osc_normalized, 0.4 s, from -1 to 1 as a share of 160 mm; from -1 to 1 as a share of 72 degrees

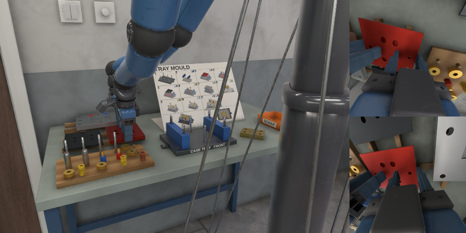R 527 -232 45, -15 16 -98, 67 -71 -22, 48. L 451 -153 41, 15 -16 -98, -67 71 -22, 47. Base. Camera -25 558 384, 35 -88 -31, -93 -36 -1

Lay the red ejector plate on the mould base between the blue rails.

[-0.003, 0.017, 0.148, 0.000, 0.000, 0.000, 0.01, -0.005, 0.006, 0.149, 0.000, 0.000, 0.000, 0.02, 0.000, 0.000, 0.000]
